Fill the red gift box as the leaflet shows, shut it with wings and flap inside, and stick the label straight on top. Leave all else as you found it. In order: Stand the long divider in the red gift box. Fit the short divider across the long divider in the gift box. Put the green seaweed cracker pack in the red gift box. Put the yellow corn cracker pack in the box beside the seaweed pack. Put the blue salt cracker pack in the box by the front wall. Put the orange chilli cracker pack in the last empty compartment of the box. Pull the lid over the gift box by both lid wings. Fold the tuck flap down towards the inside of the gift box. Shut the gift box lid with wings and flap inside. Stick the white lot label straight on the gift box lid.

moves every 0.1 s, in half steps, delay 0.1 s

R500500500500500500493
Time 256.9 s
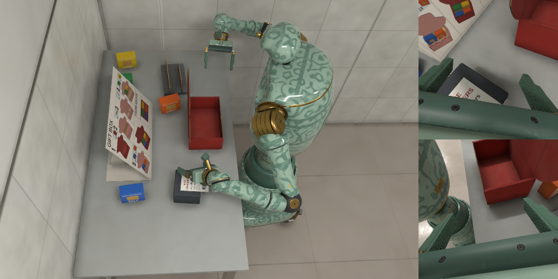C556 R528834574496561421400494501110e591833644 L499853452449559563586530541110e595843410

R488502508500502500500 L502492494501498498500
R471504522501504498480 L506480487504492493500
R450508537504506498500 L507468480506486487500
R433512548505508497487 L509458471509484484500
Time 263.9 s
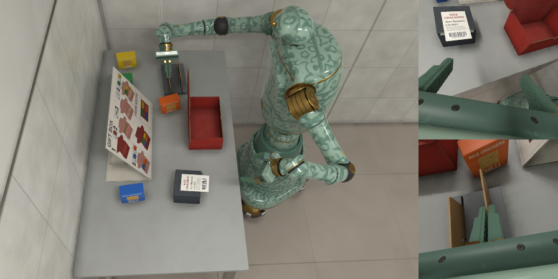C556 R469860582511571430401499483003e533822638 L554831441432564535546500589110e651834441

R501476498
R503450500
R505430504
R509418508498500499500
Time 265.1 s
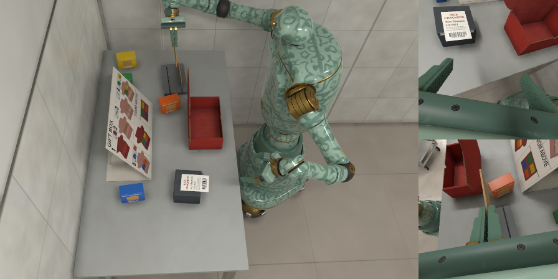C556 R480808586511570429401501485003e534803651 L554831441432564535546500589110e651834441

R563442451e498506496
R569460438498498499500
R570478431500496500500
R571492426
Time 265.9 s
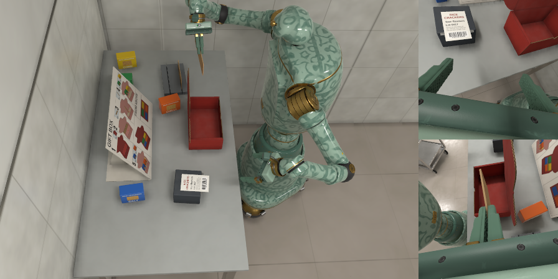C556 R511798557512571431402500483003e530811641 L554831441432564535546500589110e651834440

R565510421500502500500
R556518422501504498500
R535536422501510498500
R511556420500516500500e500542445
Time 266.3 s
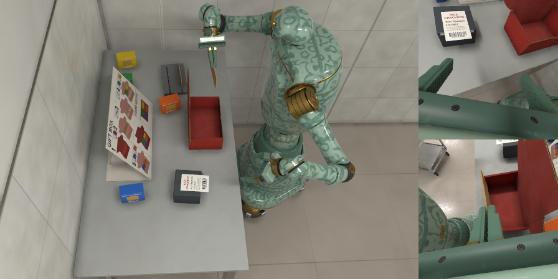C556 R522803540510572431401501487003e527815629 L554831441432564535546500589110e651834440

R492566423499520502500e507550448
R482572429499522502500e512546455
R476574432499524502500e514544459
R472574434499524502500e517544459
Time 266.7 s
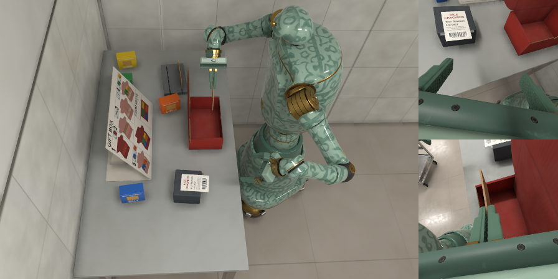C556 R520818523499571430400501503003e530826618 L554831441432564535546500589110e651834441

R471572438499522502500e514532465
R473566445500520500500e509518474
R480552459500516500500e504508483
R487536473500512503500e499500492
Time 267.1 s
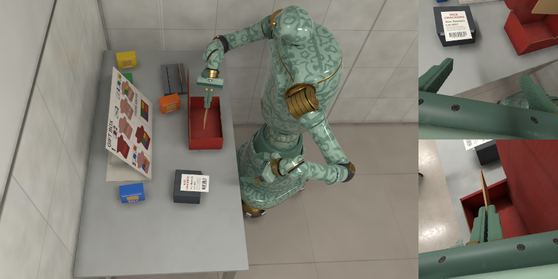C556 R514832510489571430402502517003e532830611 L554831441432564535546500589110e651834441

R491518489e498498499
R496506499e499500502
hold
hold
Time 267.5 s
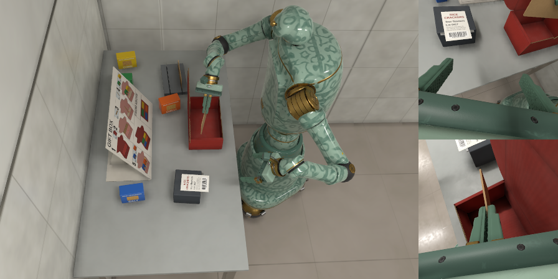C556 R513835509486571431402500520003e531830611 L554831441432564535546500589110e651834441

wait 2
R496514502
R493528502
R496532502
R499530502
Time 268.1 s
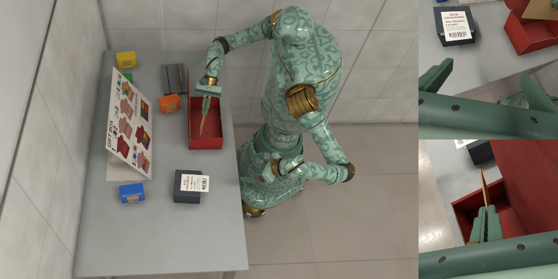C556 R512839509486571431402500520003e533832612 L554831441432564535546500589110e651834441

R503528500500498500500
R504526498500492500500
R507528501500482500500
R510528501500476500500
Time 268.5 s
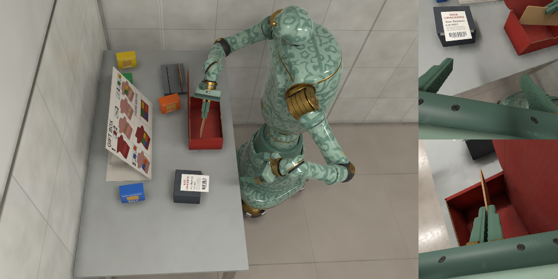C556 R513845509489571430401500515003e535835613 L554831441432564535546500589110e651834440

R510528501500474500500
R508528499498474499500
R506528500498482499500
R504526501500492500500
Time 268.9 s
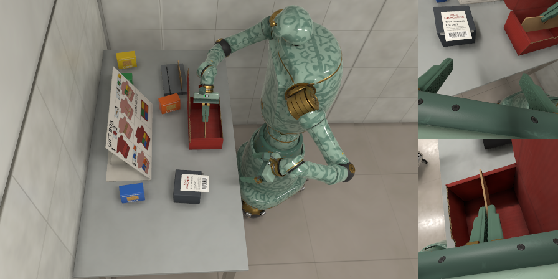C556 R515852509503571429400501496003e535836613 L554831441432564535546500589110e651834441

R503526503
R502526501
R500516500
hold
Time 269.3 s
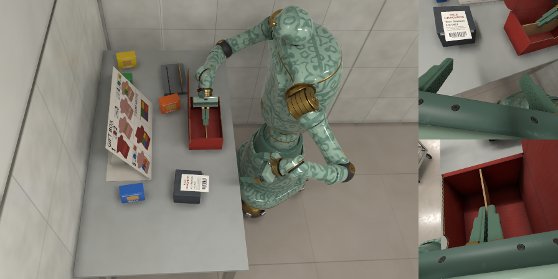C556 R515857509505571430400501494003e537839614 L554831441432564535546500589110e651834441

hold
hold
R500500500
R500506500
R502510501
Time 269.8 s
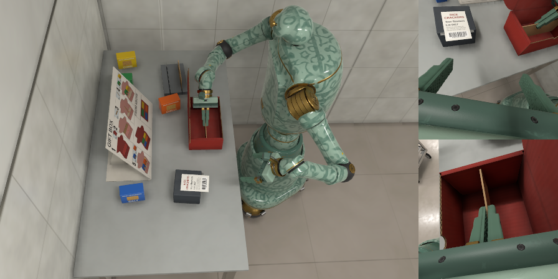C556 R515858509505571430400500494003e537839614 L554831441432564535546500589110e651834441

R502510501
R500510500
R500510500
R502512501
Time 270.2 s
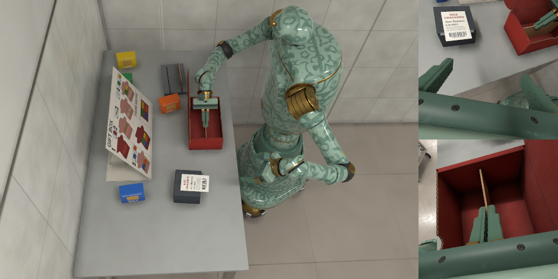C556 R515860509505571429400500494003e538840614 L554831441432564535546500589110e651834441

R500500500
hold
hold
hold
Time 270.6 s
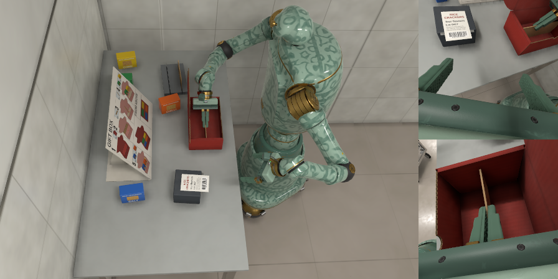C556 R515860509505571429400501494003e538840614 L554832441432564535546500589110e651834441

hold
hold
R500500503500500500510
R500500503502500501506
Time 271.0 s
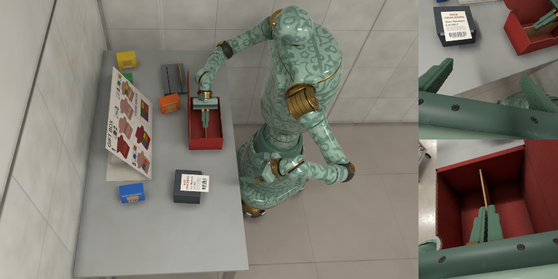C556 R515860509504571429400500494004e538840614 L554831441432564535546500589110e651834441

hold
hold
hold
hold
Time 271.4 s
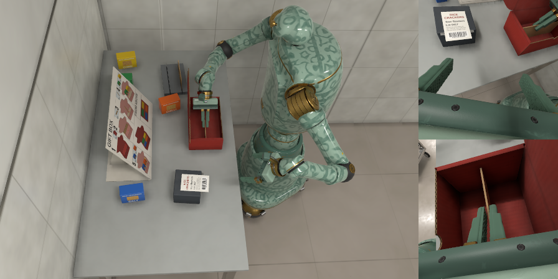C556 R515860509504571430400500494007e538839614 L554831441432564535546500589110e651834441

R500492500
R500480500
R501470498500500500503
R501466498
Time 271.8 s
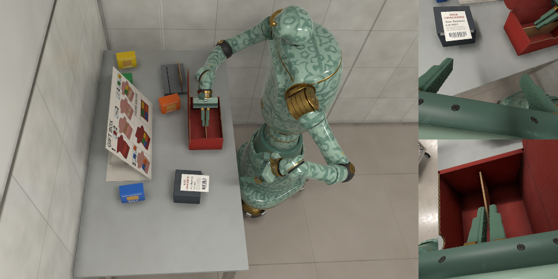C556 R515856509504571430400500494010e536838614 L554831441432564535546500589110e651834441

R500460500498500499516
R500448500
R500442500500498500510
R500450500
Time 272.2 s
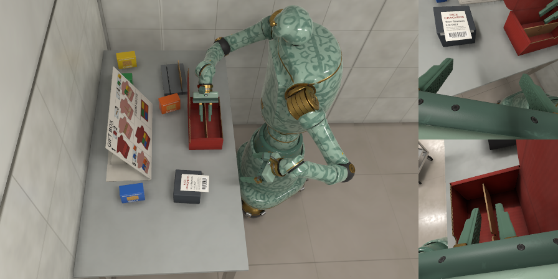C556 R515846509505571430400500494036e533832613 L554831441432564535546500589110e651834441

R500466500500500500500
R500484500
hold
hold
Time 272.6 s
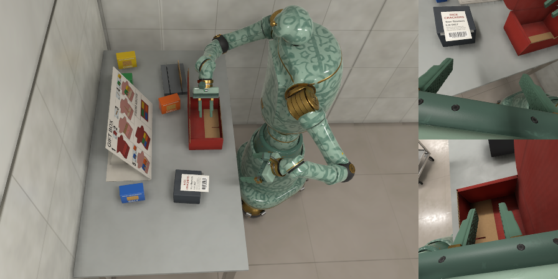C556 R515841509505571430400500494036e531830613 L554831441432564535546500589110e651834441

R505502504508500499497
R509508508517498499495
R512512513525498498500
R515514516531498498497
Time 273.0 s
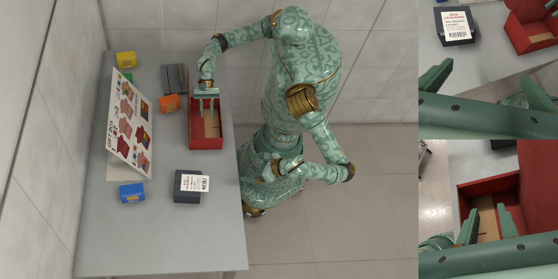C556 R516843510506579439400502493031e529825612 L554831441432564535546500589110e651834441

R514514517532498496500
R516514519534498497496
R516512519534496497500e488460468
R516512519535496496497
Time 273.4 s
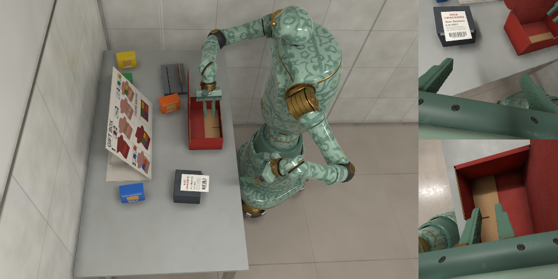C556 R519847514508592461400506492024e525816606 L554831441432564535546500589110e651834441

R516512519535498496500
R516512519534498497497
R517514520534498497500
R516516519532498496500
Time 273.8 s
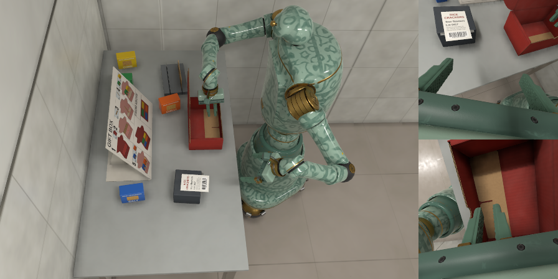C556 R523850519511598486401510493018e524807599 L554831441432564535546500589110e651834441

R517528514525498498500
R515542510517498499497
R513550506508498499500
R510552503503500500500
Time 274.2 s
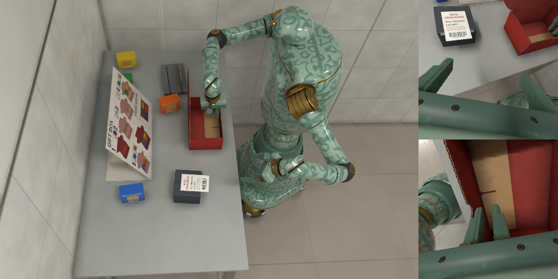C556 R526859521512599501401512493015e525807594 L554831441432564535546500589110e651834441

R507548501
R504544501
R503540500
R500534500e508526499
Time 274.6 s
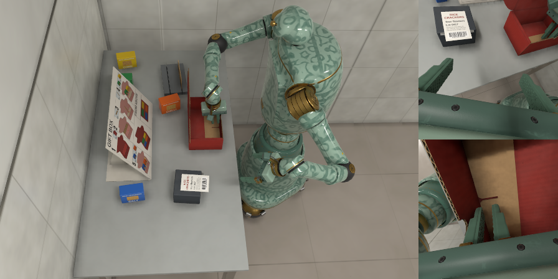C556 R527869521512599501401512494015e526813594 L554831441432564535546500589110e651834441

R502518501e506520500
R502504501
hold
hold
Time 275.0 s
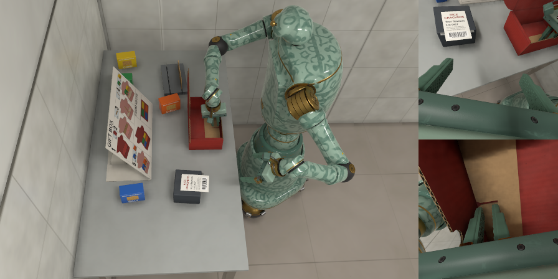C556 R527872521512599500401512494015e527816594 L554831441432564535546500589110e651834441

R500502500
R500506500
R500510500
R499510502
R499510502
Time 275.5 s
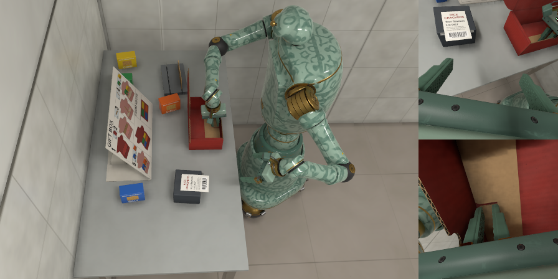C556 R527873521512599501401512494015e528817594 L554831441432564535546500589110e651834441

R500500500
hold
hold
hold
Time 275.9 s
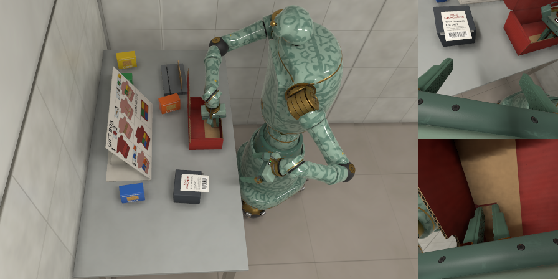C556 R527873521512599500401512494015e528817594 L554831441432564535546500589110e651834441

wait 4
R502500501503500500507
R503500500
R506500500500500500505
hold
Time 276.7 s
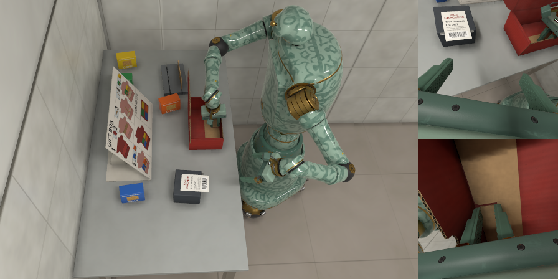C556 R527873521512599501401512494026e528816593 L554831441432564535546500589110e651834441

R499498502500500500505
R496500502
R497500500500500500505
R496500499
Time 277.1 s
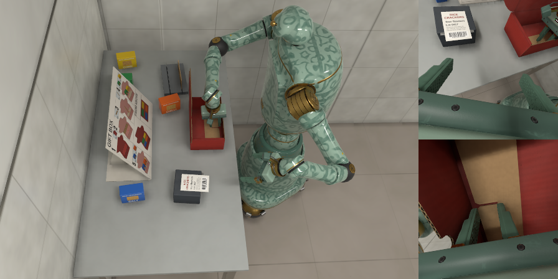C556 R527873521512599501401512494036e528816593 L554831441432564535546500589110e651834441

R494500500500500500505
R494500500
R494500500500500500505
R494500500
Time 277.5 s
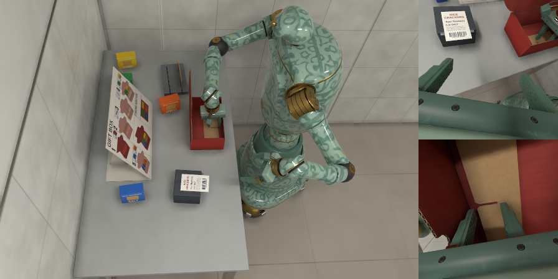C556 R526873521512599501401512494045e527816593 L554831441432564535546500589110e651834441

R494502500500500500505
R494500500
R496500499500500500505
R496500499
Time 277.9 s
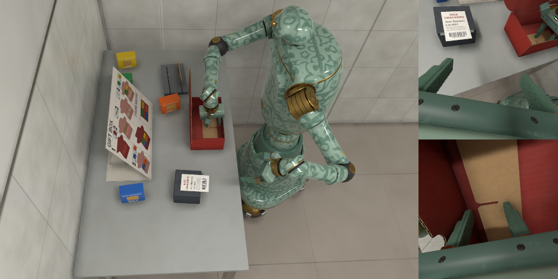C556 R524873521511599501401511494055e527815593 L554831441432564535546500589110e651834441

R496500499
hold
hold
R499500502500500500508
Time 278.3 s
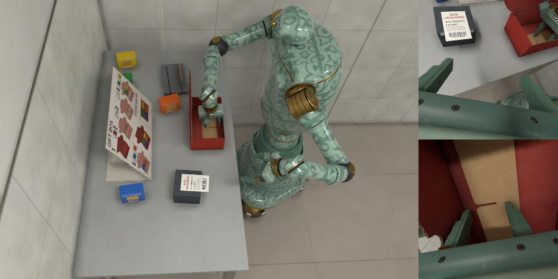C556 R524873521511599501401511494055e527815593 L554831441432564535546500589110e651834441

R495498503
R491496508499500504510
R487496515499500510500
R486500520500500513507
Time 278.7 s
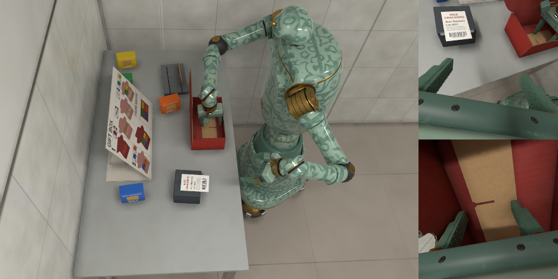C556 R521872523508600501401508494072e527814595 L554831441432564535546500589110e651834441

R490502518498500512500
R493502515499500510500
R495500509
hold
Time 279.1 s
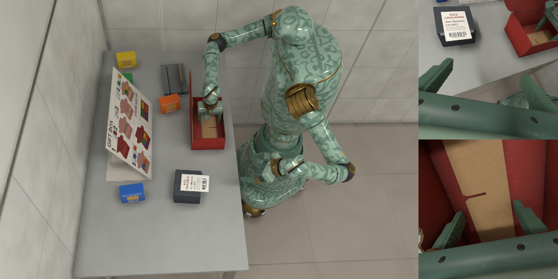C556 R519873526501600500400501494079e526814598 L554831441432564535546500589110e651834441

hold
R500500500
R500504500499500502500
R500510500
R500510500
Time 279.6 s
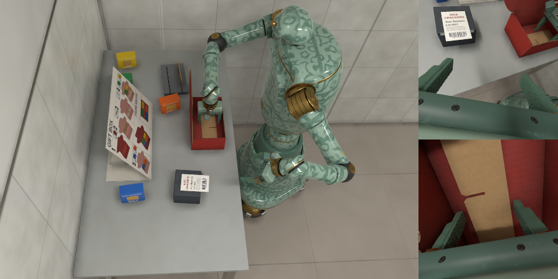C556 R519874526500600500400500494079e526815599 L554831441432564535546500589110e651834441

R502510501
R502510501
R500498500
R502498501
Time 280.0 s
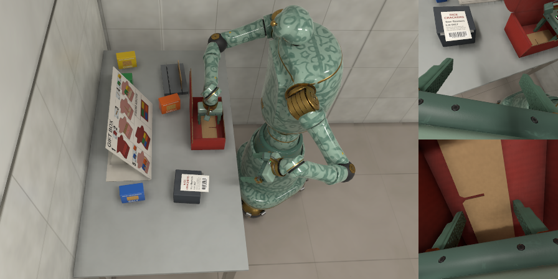C556 R519875526499600500400499494079e526815599 L555831441432564535546500589110e651834441

hold
hold
hold
hold
R500500500500500500483
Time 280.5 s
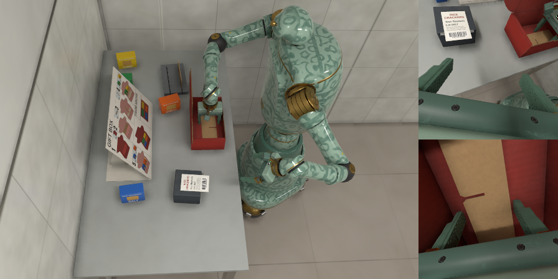C556 R519875526500600500400500494079e526815599 L554831441432564535546500589110e651834441

hold
hold
hold
hold
R500500500500500500492
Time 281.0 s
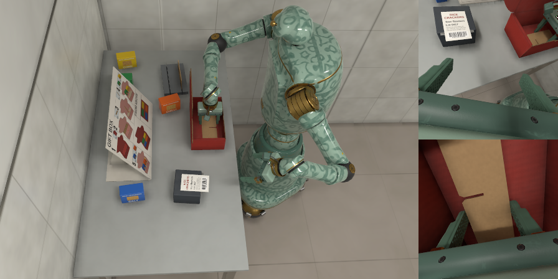C556 R519875526500600500400500494069e526815599 L554831441432564535546500589110e651834441

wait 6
R500488500
R500474500
R500466500
R502466501
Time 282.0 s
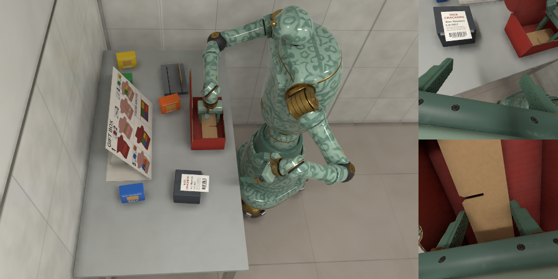C556 R519870526500600500400500494069e525812599 L554831441432564535546500589110e651834441

R502470501
R500474500
R501484498
hold
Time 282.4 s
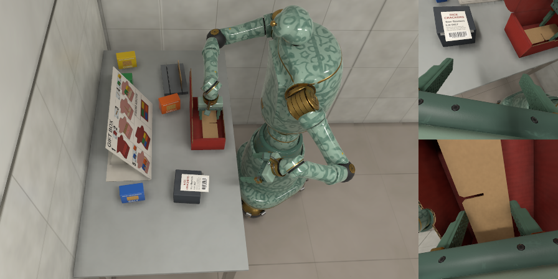C556 R519865526500600500400500494069e524809599 L554831441432564535546500589110e651834441

hold
hold
R500478500 L495490512499508504496
R500454500 L489480522499516510490
R499444502 L484470531500522516500
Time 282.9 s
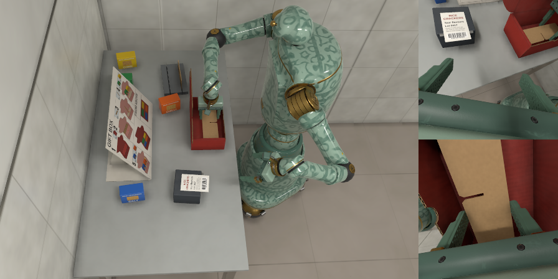C556 R519861526500600500400500494069e524806599 L554830442432563538549502587100e649834439

R500442500 L480464536499528520494
R510434495500504494500 L479464540497530521500
R518426489502508488500e500468484 L479462543499530520494
R529426485503514481500e502470476 L481462541499530520500
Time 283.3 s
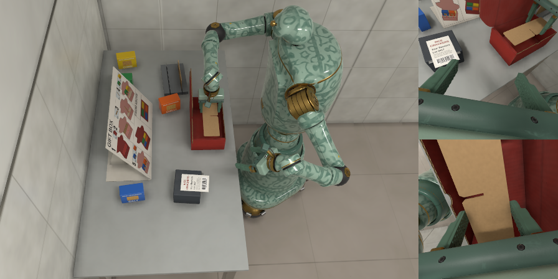C556 R521847525503600500400503496069e523798597 L549823451433554551566511575088e643835435

R538426480502520473500e504470474 L479462540497530521493
R538424480502520470500e505472473 L481462541497530521500
R536424486502520470500 L481462541499530520494
R529424491501522472500 L481462541500530521500
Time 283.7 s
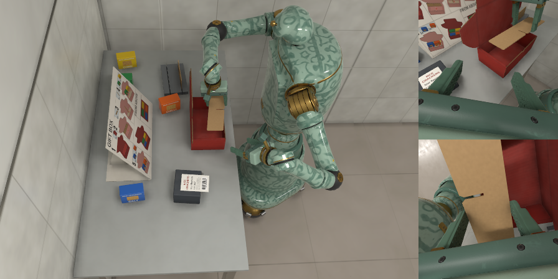C556 R528831521522597500403522510069e524791592 L544814460439545565578524557075e633834429

R521426494501522472500 L482462540500530521493
R514426499499520470500 L482464540499530520500
R507424501499522470500 L482464540499530520494
R500424506499522470500 L483462541499530520500
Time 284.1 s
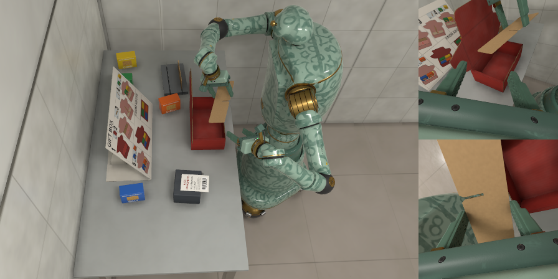C556 R533814520543590495413543526069e525786591 L540806469450537578585537537062e623830423

R495426509498522472500 L485462540499530523494
R492428512498522475500 L485464540499530523500
R491432513498518475500e501490508 L483464538499530520493
R491448511497514479500 L483464538499530520500
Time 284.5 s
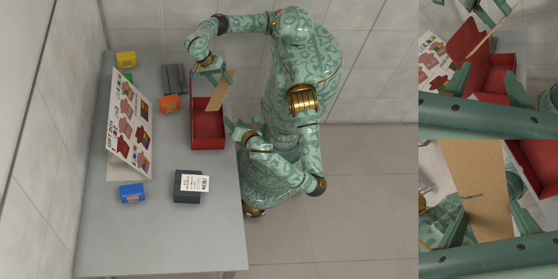C556 R532797522559579485430560539069e525782593 L536798478464532588584551516049e612822418

R495466506498510487500 L485464540500530521494
R499482504500504494500 L485464540500532521500
L487466534499530520494e475384476
L490470521499522517500e499354483
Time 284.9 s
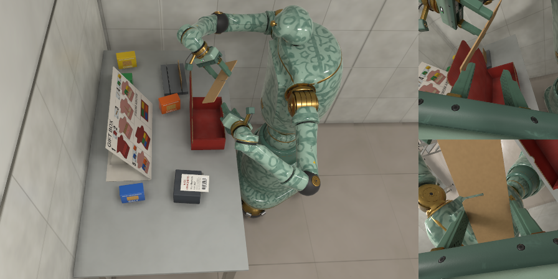C556 R531791523565574481438566542069e525781593 L532790486482529594577564495037e604802412

L490476521500516513500e494360498
L489478525501516511500
L489484525501516511500
L490486518499512510500
